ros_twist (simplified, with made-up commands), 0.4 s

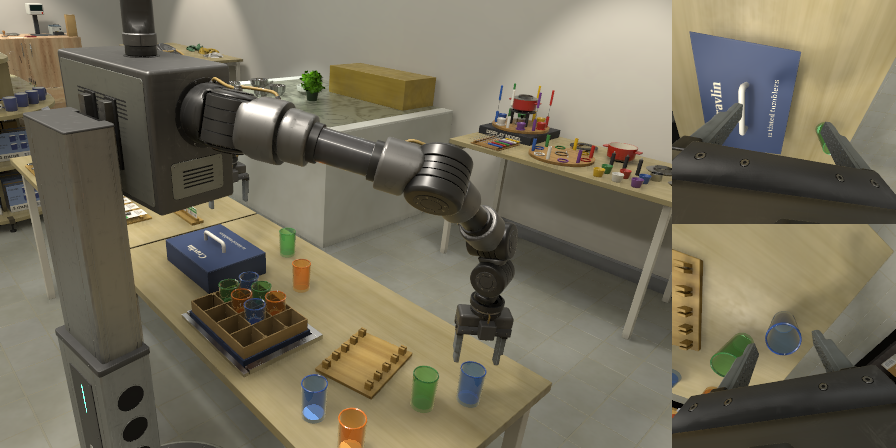R 412 -648 919, 0 1 -100, 63 -78 -1, 76. L 460 281 995, 0 0 -100, 98 -18 0, 110. Base. Camera -519 -1025 1654, 69 59 -41, 67 -74 4

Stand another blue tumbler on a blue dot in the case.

right_twist: {linear: {x: -0.003, y: -0.005, z: -0.012}, angular: {x: 0.00, y: 0.00, z: 0.00}}
right_gripper: {position: 0.076}
left_twist: {linear: {x: 0.000, y: 0.000, z: 0.000}, angular: {x: 0.00, y: 0.00, z: 0.00}}
left_gripper: {position: 0.110}
cmd_vel: {linear: {x: 0.000, y: 0.000}, angular: {z: 0.000}}
